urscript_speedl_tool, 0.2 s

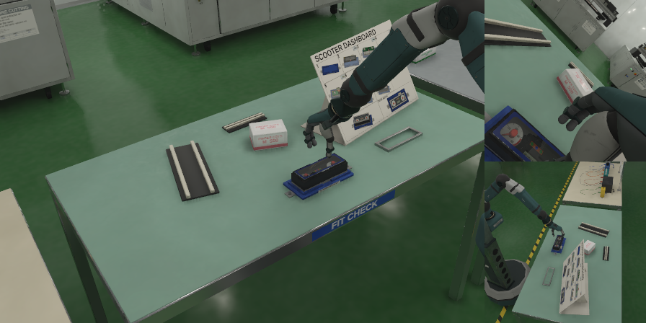R 165 758 1181, 2 100 0, -55 1 84, 54, tips 15 12 125, 24 81 125, 6 81 125. Base. Camera 871, -4 56 83, 100 7 0

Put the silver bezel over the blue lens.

speedl(in_tool([0.000, 0.000, 0.000, 0.00, 0.00, 0.00]), a=5)
rq_move(113)
set_thumb([0.000, 0.000, 0.000])
set_index([0.000, 0.000, 0.000])
set_middle([0.000, 0.000, 0.000])
set_base([-0.011, 0.000, 0.01])
